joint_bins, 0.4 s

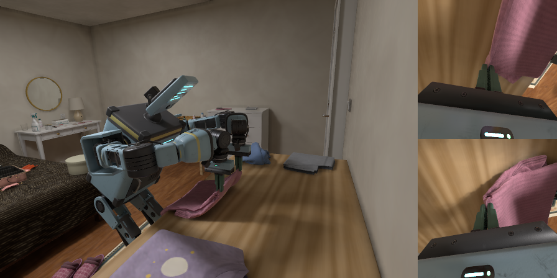R joints 131 28 -91 95 -82 92 -24, 529 -115 915, -1 0 -100, -100 0 1, 4. L joints 132 27 -92 93 99 -92 -24, 535 112 918, -1 0 -100, -100 -1 1, 3. Torso joints 331. Base. Camera 876 -912 1333, -43 87 -24, 90 43 -4

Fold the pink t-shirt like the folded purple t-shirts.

113 107 123 70 121 123 91 0 112 106 124 70 119 131 91 1 128 128 128 128
